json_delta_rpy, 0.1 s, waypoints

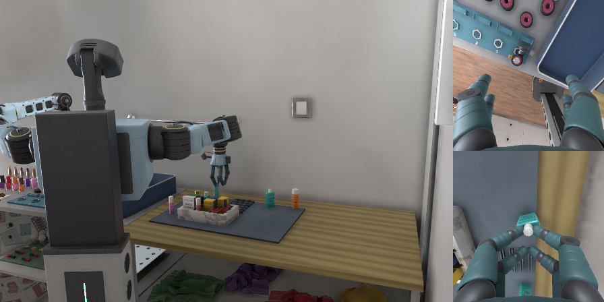R 593 -358 88, 0 0 -100, 90 -43 0, 10, tips 19 -13 130, 19 13 130, -19 7 128, -19 -7 128. L 509 286 254, 0 0 -100, 0 -100 0, 112, tips 19 66 131, 19 -66 131, -19 -66 131, -19 66 131. Base. Camera -1180 -402 599, 98 1 -20, 0 -100 -2

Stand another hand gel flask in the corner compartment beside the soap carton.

{"right": {"position": {"x": -1.0, "y": 0.3, "z": 6.4}, "grip": 0.00, "thumb": {"thumb_x": 0.0, "thumb_y": 9.4, "thumb_z": -3.6}, "index": {"index_x": 0.0, "index_y": -14.4, "index_z": -6.6}, "middle": {"middle_x": 0.0, "middle_y": -8.2, "middle_z": -4.5}, "ring": {"ring_x": 0.0, "ring_y": 8.2, "ring_z": -4.5}}, "left": {"position": {"x": 0.0, "y": 0.2, "z": 0.0}, "rotation": {"roll": 0.0, "pitch": -0.1, "yaw": 0.0}}, "base": {"forward": 0.5, "left": 0.2, "turn_left": 0.0}}
